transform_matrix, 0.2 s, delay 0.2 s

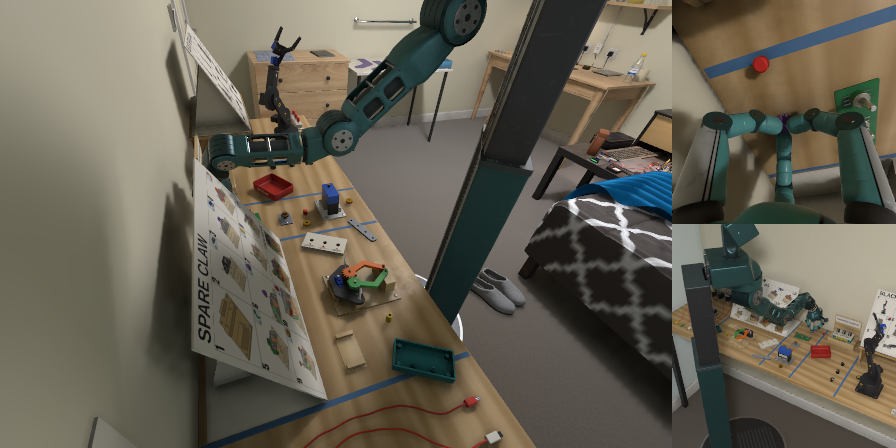R 539 320 9, 0 0 -100, -100 7 0, 8, tips 0 -12 135, 11 6 136, -11 6 136. Base. Camera 13 814 565, 27 -72 -64, -92 -38 5
matrix: -0.074 -0.997 -0.002 0.539 -0.997 0.074 0.003 0.320 -0.002 0.002 -1.000 0.009; gripper: 0.008; thumb: 0.000 -0.012 0.135; index: 0.011 0.006 0.136; middle: -0.011 0.006 0.136
base: 0.000 0.000 0.000

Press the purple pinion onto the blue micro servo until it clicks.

matrix: -0.074 -0.997 0.008 0.540 -0.997 0.074 0.011 0.320 -0.011 -0.007 -1.000 0.025; gripper: 0.000; thumb: 0.000 -0.004 0.130; index: -0.001 0.000 0.126; middle: 0.001 -0.001 0.126
